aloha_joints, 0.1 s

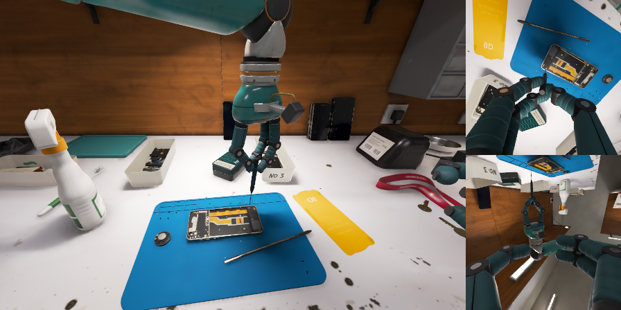R joints -15 49 3 120 -40 44 -5, 338 -223 932, 50 87 0, -87 50 -1, 33, tips 0 -26 130, 12 25 131, -12 24 131. L joints 96 22 -80 74 -93 81 -169, 487 -45 871, 0 0 -100, -50 86 0, 0, tips 0 9 145, 12 -7 147, -12 3 143. Torso joints 470. Base. Head -1 29. Camera 199 -1 1047, 88 -1 -48, -1 -100 0
[1.668, 0.385, -1.401, 1.284, -1.618, 1.416, -2.945, 0.00, 0.000, 0.009, 0.145, 0.012, -0.007, 0.147, -0.012, 0.003, 0.143, -0.254, 0.861, 0.046, 2.087, -0.702, 0.766, -0.095, 0.27, 0.000, -0.026, 0.130, 0.012, 0.025, 0.131, -0.012, 0.024, 0.131, 0.470, 0.000, 0.000, 0.000, -0.010, 0.498]

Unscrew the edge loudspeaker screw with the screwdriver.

[1.667, 0.386, -1.401, 1.285, -1.619, 1.415, -2.941, 0.00, 0.000, -0.002, 0.140, 0.012, 0.010, 0.139, -0.012, 0.006, 0.142, -0.254, 0.861, 0.046, 2.087, -0.702, 0.766, -0.095, 0.27, 0.000, -0.026, 0.130, 0.012, 0.025, 0.131, -0.012, 0.025, 0.131, 0.470, 0.000, 0.000, 0.000, -0.010, 0.495]
